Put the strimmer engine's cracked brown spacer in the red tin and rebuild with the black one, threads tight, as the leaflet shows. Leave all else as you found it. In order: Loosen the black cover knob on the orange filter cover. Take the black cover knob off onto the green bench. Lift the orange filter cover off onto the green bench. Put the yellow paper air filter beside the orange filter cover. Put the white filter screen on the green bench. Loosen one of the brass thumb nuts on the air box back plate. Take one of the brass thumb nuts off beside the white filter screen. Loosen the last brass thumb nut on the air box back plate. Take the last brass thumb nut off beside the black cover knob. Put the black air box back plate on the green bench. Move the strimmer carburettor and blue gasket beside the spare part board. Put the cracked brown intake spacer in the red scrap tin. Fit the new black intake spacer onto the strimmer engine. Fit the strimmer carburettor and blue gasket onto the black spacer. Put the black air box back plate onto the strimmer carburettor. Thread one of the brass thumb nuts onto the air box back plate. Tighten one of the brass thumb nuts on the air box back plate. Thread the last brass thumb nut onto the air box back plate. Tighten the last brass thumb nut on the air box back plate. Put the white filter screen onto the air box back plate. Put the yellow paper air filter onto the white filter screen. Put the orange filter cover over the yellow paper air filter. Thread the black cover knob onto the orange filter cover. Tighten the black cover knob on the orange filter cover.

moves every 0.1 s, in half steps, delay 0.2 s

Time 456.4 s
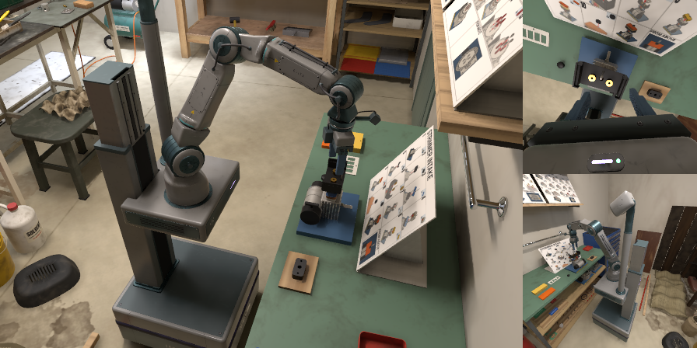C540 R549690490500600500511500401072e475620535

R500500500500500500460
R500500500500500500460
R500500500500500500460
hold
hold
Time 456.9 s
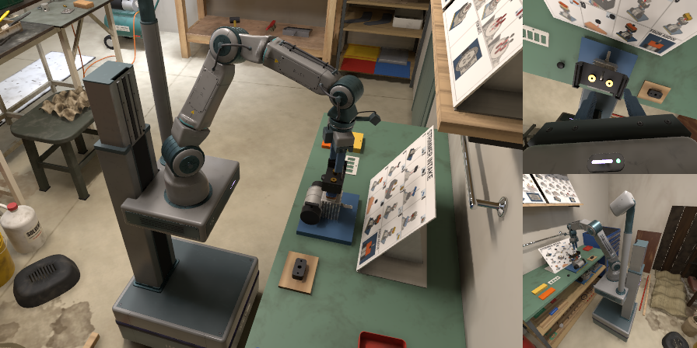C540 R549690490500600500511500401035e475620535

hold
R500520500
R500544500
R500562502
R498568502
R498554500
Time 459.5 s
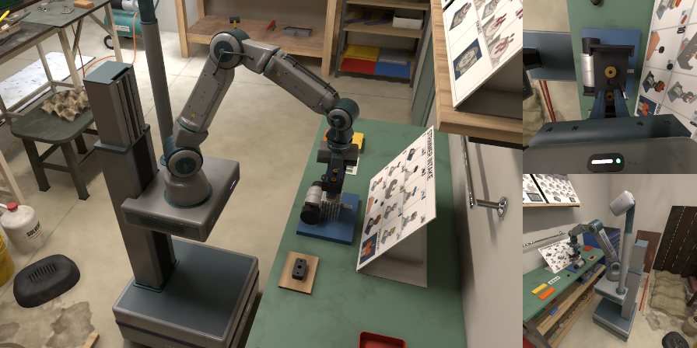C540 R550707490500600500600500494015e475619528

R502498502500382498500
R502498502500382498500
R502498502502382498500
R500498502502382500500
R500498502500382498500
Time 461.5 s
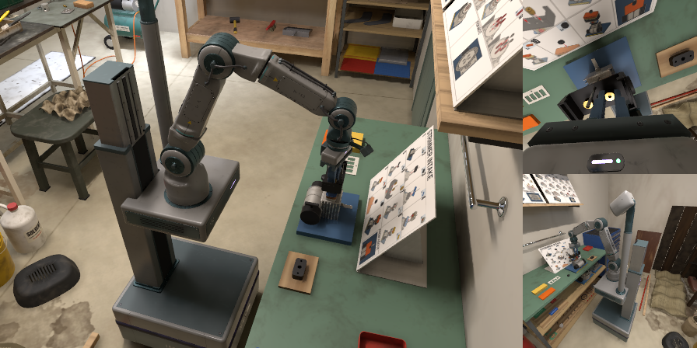C540 R549707490500600500448500414015e469617511

R498498500500490500500
hold
hold
R498498500500500500510
hold
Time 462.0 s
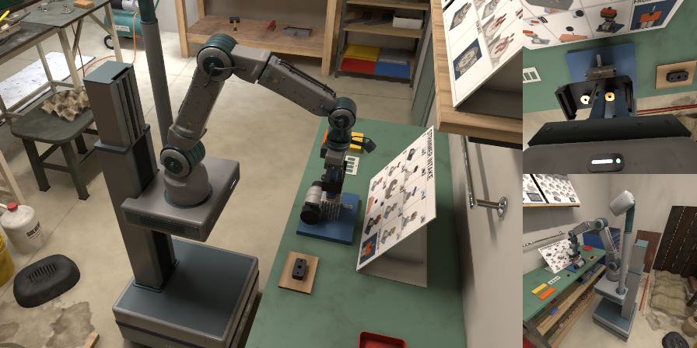C540 R549707490500600500466500406015e469617509

hold
hold
R498496500500512500500
R492482502500542500500
R486472504500574500500
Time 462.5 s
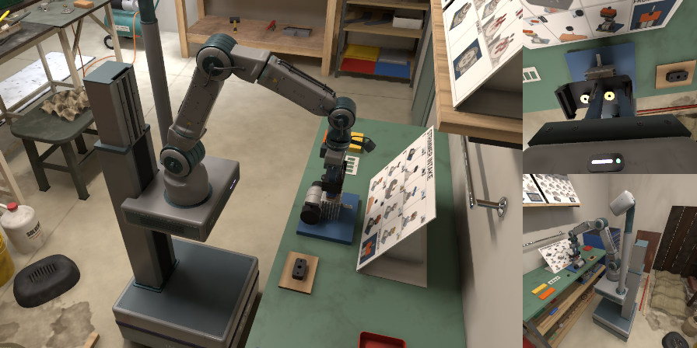C540 R549706490500600500463500407025e468616509

R490480502500598500500
R496494502500612500500
R502500500500618502500
R500500500500618502500
R500500500500618500500
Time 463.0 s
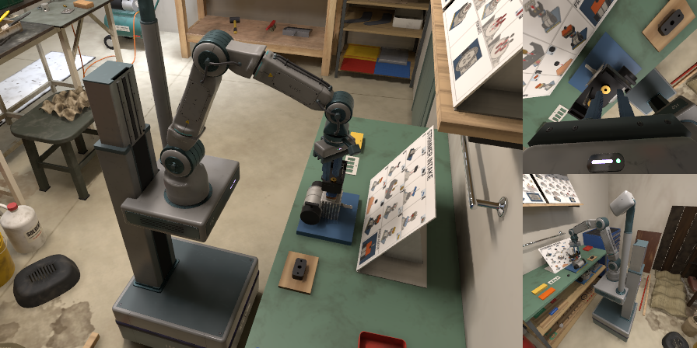C540 R547702491500600500409500459025e466615512

R500500500500620500500
R500500500500620500500
R500502500500618500500
R500500500500618500500
R500498500500618502500
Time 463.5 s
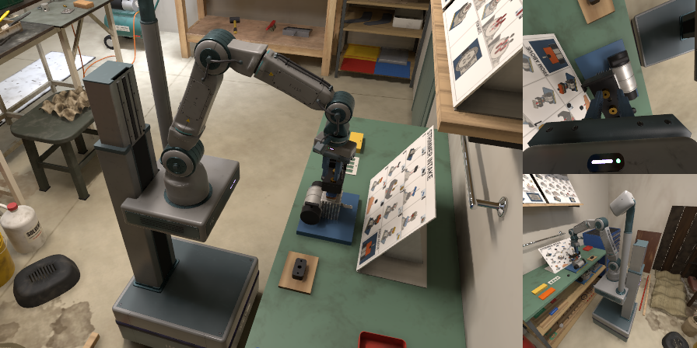C540 R547702491500600500422500562025e467615514

R500500500500618502500
R502500500500620500500
R500500500500620500500e506502518
R500500500500618500500
R500500500500618500500
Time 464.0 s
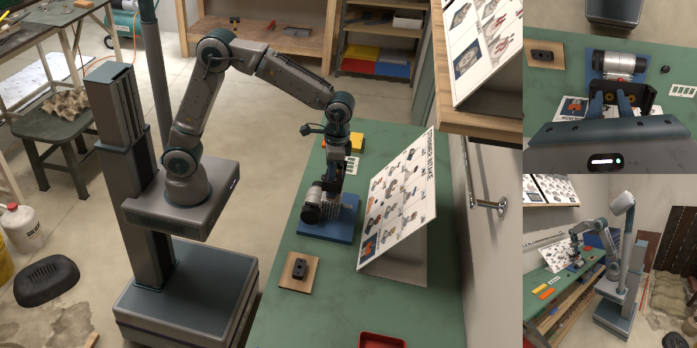C540 R547702491500600500519500598025e468615517

R500500498500620500500
R500500500500618500500
R500500502500618500500
R500500500500618502500
R500500498500620502500
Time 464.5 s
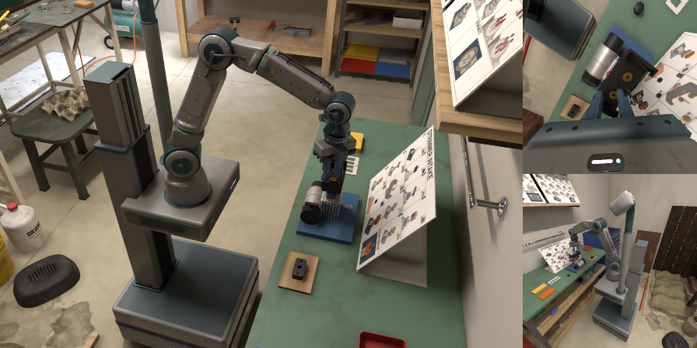C540 R547702491500600500596500529025e469616521

R502500500500620500500
R500500500500618500500
R500500500500618500500
R500500500500618500500e508504524
R498500500500618500500
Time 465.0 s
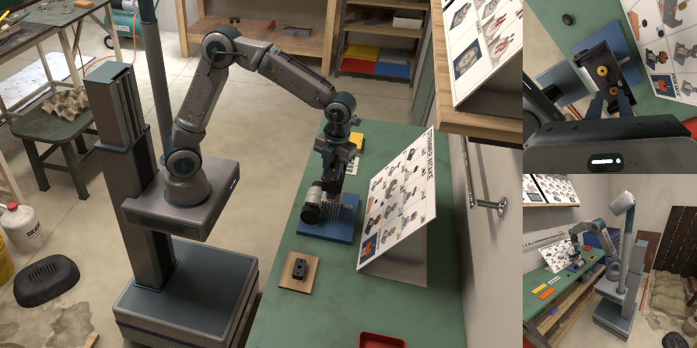C540 R548702491500600500561500421025e471617525

R502506500500614500500
R510520496500602502500
R514526496500580502500
R510518498500544500500
R502506498
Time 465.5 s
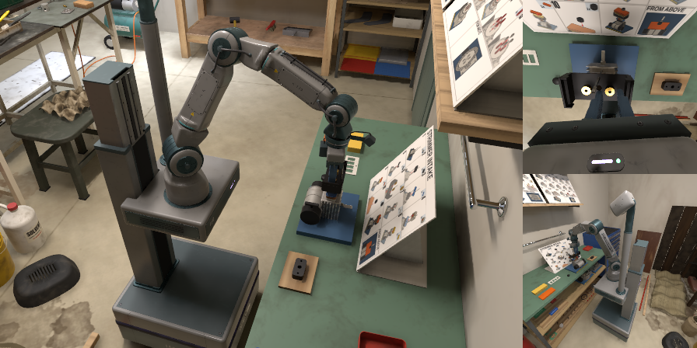C540 R549705490500600500477500403025e474618530

hold
hold
R500500500500500500486
R500498500
hold
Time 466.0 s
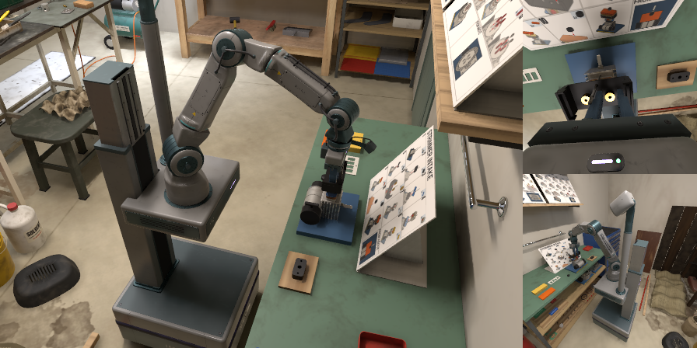C540 R550706490500600500465500406025e477620532

hold
R500498500500490500500
R500498500500458500495
R500498500500426500500
R500498500500402500500
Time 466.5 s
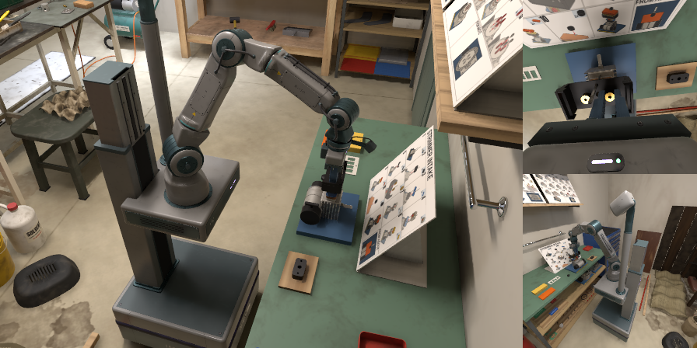C540 R550706490500600500471500404016e476620531

R500498500500388498500
R500498500500382498500
R500498500500382498500
R500498500500382500500
R500498500500380500500
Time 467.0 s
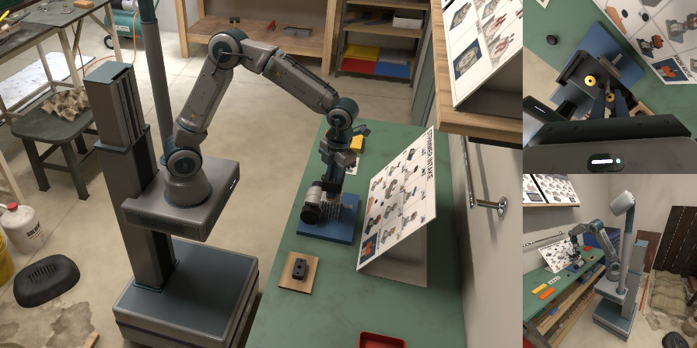C540 R550706490500600500562500421016e474618526

R500498500502380500500
R500498500502382500500
R500498500500382500500
R500498500500382498500
R500498500500380498500
